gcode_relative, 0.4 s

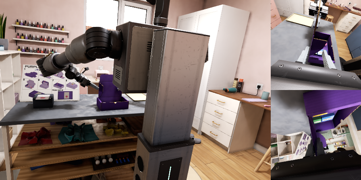R 603 -8 934, -5 86 -50, -100 -6 0, 8. L 580 177 952, 2 -86 -51, -100 -2 1, 44. Base. Camera -634 380 1238, 89 -39 -23, -38 -92 9

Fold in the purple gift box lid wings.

T1 G91 G1 X0.0 Y0.0 Z0.0 A0.0 B0.0 C0.0 S7.2
T2 G91 G1 X23.8 Y7.9 Z62.6 A13.3 B0.2 C0.5 S44.1
